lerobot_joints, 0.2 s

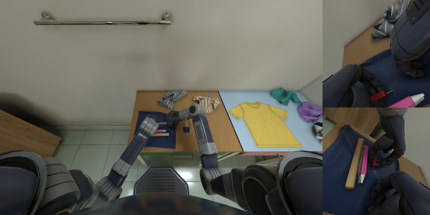R joints 3 11 -10 92 35 -85 -63, 425 -65 794, 0 0 -100, 30 95 0, 13, tips 15 33 124, 24 62 125, 7 61 125, -10 41 64, -21 40 58. L joints -41 2 7 103 -22 -78 40, 415 52 799, -5 -1 -100, -99 -12 5, 9, tips 14 -34 124, 24 -57 125, 6 -59 125, -10 -41 57, -22 -42 51. Torso joints 596. Base. Head 0 54. Camera 105 0 1447, 58 0 -81, 0 -100 0
{"right_j1.pos": 2.6, "right_j2.pos": 10.9, "right_j3.pos": -9.6, "right_j4.pos": 91.6, "right_j5.pos": 35.1, "right_j6.pos": -85.5, "right_j7.pos": -62.7, "right_grip.pos": 14, "right_thumb_x.pos": 15.2, "right_thumb_y.pos": 33.4, "right_thumb_z.pos": 123.8, "right_index_x.pos": 23.5, "right_index_y.pos": 62.0, "right_index_z.pos": 124.8, "right_middle_x.pos": 6.6, "right_middle_y.pos": 61.0, "right_middle_z.pos": 124.8, "right_ring_x.pos": -9.7, "right_ring_y.pos": 40.8, "right_ring_z.pos": 64.2, "right_little_x.pos": -20.9, "right_little_y.pos": 39.6, "right_little_z.pos": 58.3, "left_j1.pos": -40.9, "left_j2.pos": 2.3, "left_j3.pos": 7.1, "left_j4.pos": 102.5, "left_j5.pos": -22.3, "left_j6.pos": -78.4, "left_j7.pos": 40.4, "left_grip.pos": 9, "left_thumb_x.pos": 14.3, "left_thumb_y.pos": -34.1, "left_thumb_z.pos": 124.3, "left_index_x.pos": 24.4, "left_index_y.pos": -57.0, "left_index_z.pos": 125.5, "left_middle_x.pos": 6.3, "left_middle_y.pos": -59.2, "left_middle_z.pos": 124.7, "left_ring_x.pos": -10.2, "left_ring_y.pos": -41.4, "left_ring_z.pos": 56.9, "left_little_x.pos": -21.8, "left_little_y.pos": -41.6, "left_little_z.pos": 51.3, "t1.pos": 596.4, "forward.pos": 0.0, "left.pos": 0.0, "turn_left.pos": 0.0, "pan.pos": 0.1, "tilt.pos": 54.5}

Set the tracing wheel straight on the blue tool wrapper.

{"right_j1.pos": 2.6, "right_j2.pos": 10.8, "right_j3.pos": -9.6, "right_j4.pos": 91.3, "right_j5.pos": 35.1, "right_j6.pos": -85.3, "right_j7.pos": -62.9, "right_grip.pos": 15, "right_thumb_x.pos": 15.3, "right_thumb_y.pos": 31.9, "right_thumb_z.pos": 124.3, "right_index_x.pos": 23.6, "right_index_y.pos": 62.3, "right_index_z.pos": 124.9, "right_middle_x.pos": 6.6, "right_middle_y.pos": 60.4, "right_middle_z.pos": 124.1, "right_ring_x.pos": -9.7, "right_ring_y.pos": 40.9, "right_ring_z.pos": 63.5, "right_little_x.pos": -20.6, "right_little_y.pos": 39.6, "right_little_z.pos": 58.5, "left_j1.pos": -40.4, "left_j2.pos": 2.0, "left_j3.pos": 7.5, "left_j4.pos": 103.1, "left_j5.pos": -21.8, "left_j6.pos": -78.4, "left_j7.pos": 39.3, "left_grip.pos": 0, "left_thumb_x.pos": 16.8, "left_thumb_y.pos": -51.8, "left_thumb_z.pos": 118.6, "left_index_x.pos": 21.6, "left_index_y.pos": -47.9, "left_index_z.pos": 122.6, "left_middle_x.pos": 5.4, "left_middle_y.pos": -52.2, "left_middle_z.pos": 121.1, "left_ring_x.pos": -10.6, "left_ring_y.pos": -41.7, "left_ring_z.pos": 56.7, "left_little_x.pos": -21.2, "left_little_y.pos": -40.8, "left_little_z.pos": 51.7, "t1.pos": 596.3, "forward.pos": -0.2, "left.pos": -0.1, "turn_left.pos": 0.0, "pan.pos": 0.0, "tilt.pos": 54.5}
